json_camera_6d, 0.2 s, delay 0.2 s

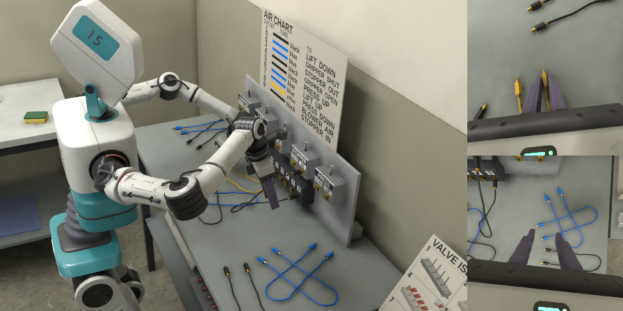R 112 129 1568, 26 78 57, 26 51 -82, 46. L -55 14 2156, -34 54 77, 75 -34 57, 15. Base. Camera 2010, 1 -85 -52
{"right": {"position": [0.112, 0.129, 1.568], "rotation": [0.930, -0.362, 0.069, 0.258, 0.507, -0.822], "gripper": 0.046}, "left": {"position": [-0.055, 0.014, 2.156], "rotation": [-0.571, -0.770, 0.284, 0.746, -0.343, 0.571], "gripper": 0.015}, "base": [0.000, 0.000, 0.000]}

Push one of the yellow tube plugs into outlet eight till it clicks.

{"right": {"position": [0.112, 0.129, 1.568], "rotation": [0.930, -0.362, 0.069, 0.258, 0.507, -0.822], "gripper": 0.046}, "left": {"position": [-0.055, 0.002, 2.148], "rotation": [-0.569, -0.771, 0.286, 0.749, -0.341, 0.569], "gripper": 0.000}, "base": [0.000, 0.000, 0.000]}
